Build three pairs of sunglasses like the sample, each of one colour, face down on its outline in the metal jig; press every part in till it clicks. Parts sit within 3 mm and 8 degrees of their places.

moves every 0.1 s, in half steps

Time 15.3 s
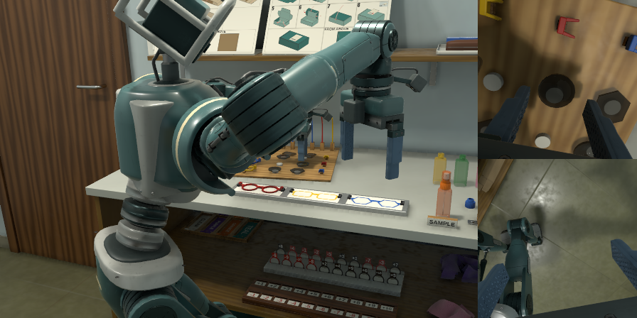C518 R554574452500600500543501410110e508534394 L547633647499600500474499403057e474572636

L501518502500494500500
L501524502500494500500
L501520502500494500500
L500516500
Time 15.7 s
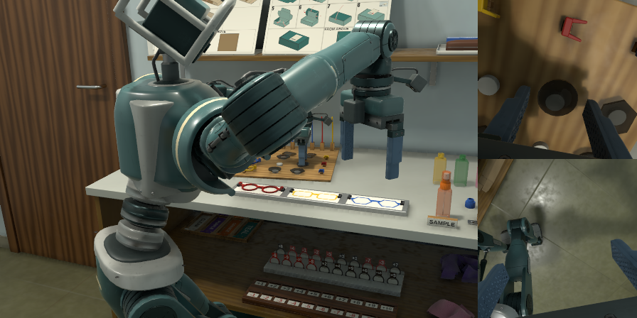C518 R554574452500600500543501410110e508534394 L547638647499600500478499402057e474573635

L500512500
L500508500
hold
hold
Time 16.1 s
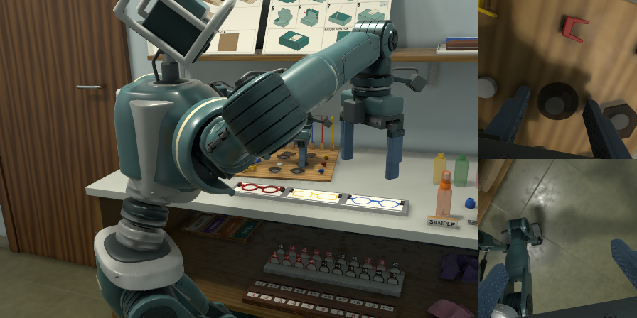C518 R554574452500600500543501410110e508534394 L547639647499600500478499402057e475574635

L500500500500500500481
hold
hold
hold
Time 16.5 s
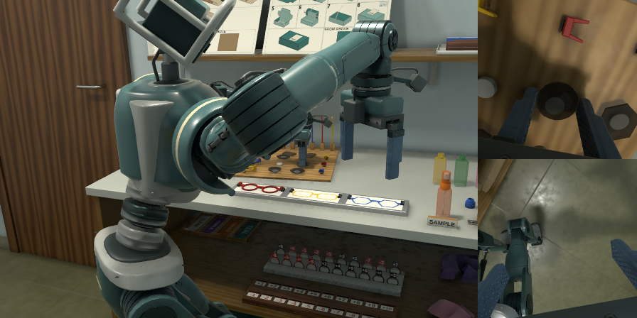C518 R554574452500600500543501410110e508534394 L547639647499600500478499402042e475574635

hold
hold
L500480500
L498462496
L487458475500502500500
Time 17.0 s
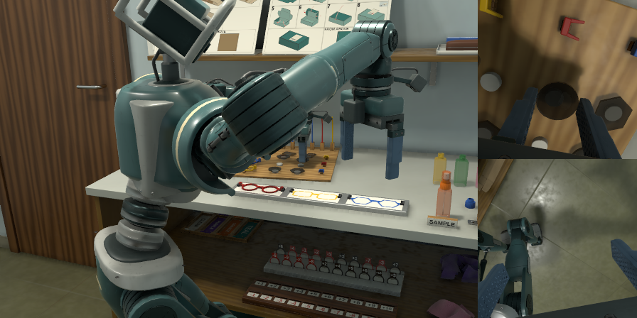C518 R554574452500600500543501410110e508534394 L547634646499600500478499402042e474572636

L473470451500506500500
L459482429500508500500
L452492415498508501500e453490517
L449498409498508501500
